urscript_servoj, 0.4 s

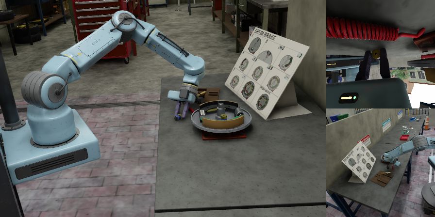R joints -28 67 -49 89 -1 82 100, 538 -66 16, -50 -32 -81, 54 -84 -1, 21. Torso joints 501. Base. Camera -54 -1118 580, 40 82 -40, 89 -46 -7
servoj([-0.4909, 1.1678, -0.8628, 1.5613, -0.0138, 1.4275, 1.7405])
rq_move(181)
set_torso([0.501])
set_base([0.000, 0.000, 0.0000])

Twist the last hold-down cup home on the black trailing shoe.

servoj([-0.4953, 1.1545, -0.8667, 1.5767, 0.0002, 1.4066, 1.7437])
rq_move(255)
